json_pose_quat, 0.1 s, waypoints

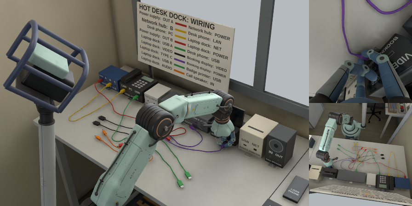R 620 -81 16, 11 0 -99, 99 4 11, 21, tips 0 29 102, 14 4 148, -10 7 146. Base. Camera -501 -759 1179, 59 56 -58, 65 -76 -7
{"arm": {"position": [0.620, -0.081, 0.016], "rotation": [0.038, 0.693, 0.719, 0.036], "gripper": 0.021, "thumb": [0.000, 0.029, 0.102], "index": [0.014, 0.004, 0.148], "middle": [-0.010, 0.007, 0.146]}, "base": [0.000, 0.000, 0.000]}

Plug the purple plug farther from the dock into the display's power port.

{"arm": {"position": [0.615, -0.082, 0.017], "rotation": [0.042, 0.689, 0.723, 0.041], "gripper": 0.006, "thumb": [0.000, 0.028, 0.101], "index": [0.007, 0.004, 0.146], "middle": [0.002, 0.005, 0.140]}}
